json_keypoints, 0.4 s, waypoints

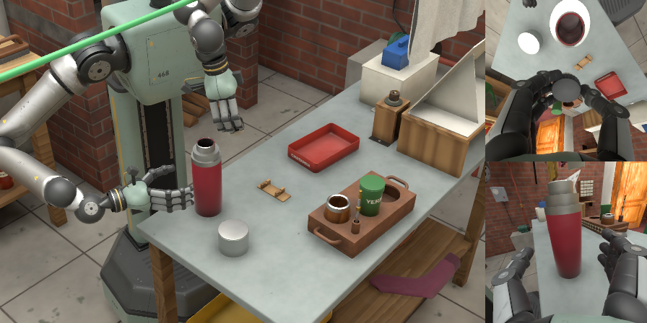R 403 -177 122, 16 99 0, 99 -16 -2, 107, tips 0 -63 145, 23 62 147, 0 62 147, -23 62 147. L 458 -42 291, 15 18 -97, -77 64 0, 41, tips 0 30 144, 23 -15 146, 0 -29 146, -23 -19 147. Base. Camera 1588 -788 1171, -66 45 -60, 57 82 0
{"right": {"points": [384.2, -295.8, 121.6, 340.0, -167.4, 123.2, 465.9, -187.3, 121.2], "thumb": [0.0, -63.4, 145.0], "index": [23.0, 62.2, 146.7], "middle": [0.0, 61.8, 146.7], "ring": [-23.0, 61.6, 146.9]}, "left": {"points": [439.8, -63.7, 407.3, 434.6, -22.8, 290.6, 481.7, -62.0, 290.8], "thumb": [0.0, 30.1, 144.3], "index": [23.0, -15.5, 146.2], "middle": [0.0, -28.8, 146.1], "ring": [-23.0, -19.2, 146.6]}, "base": [0.0, 0.0, 0.000]}

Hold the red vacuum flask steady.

{"right": {"points": [384.4, -295.7, 121.2, 340.9, -167.1, 122.2, 466.5, -187.5, 120.8], "thumb": [0.0, -63.6, 145.3], "index": [23.0, 62.7, 146.7], "middle": [0.0, 63.0, 146.6], "ring": [-23.0, 62.6, 146.7]}, "left": {"points": [398.4, -118.5, 395.9, 402.1, -81.9, 279.3, 436.1, -113.7, 279.7], "thumb": [0.0, 12.5, 139.3], "index": [23.0, -5.5, 142.9], "middle": [0.0, -20.3, 144.1], "ring": [-23.0, -7.6, 142.5]}}
